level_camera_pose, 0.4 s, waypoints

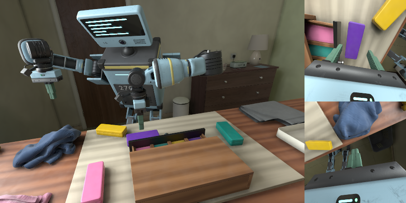R -477 240 675, -1 100 1, -100 -1 -1, 0. L -70 359 610, -1 100 0, -17 0 99, 76. Base. Camera 1277, -2 39 92, 100 5 0
R381560419499600501400499499000 L482590402499600500483500599076 B500500500

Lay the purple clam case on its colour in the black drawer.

L485596402500600501480499598076
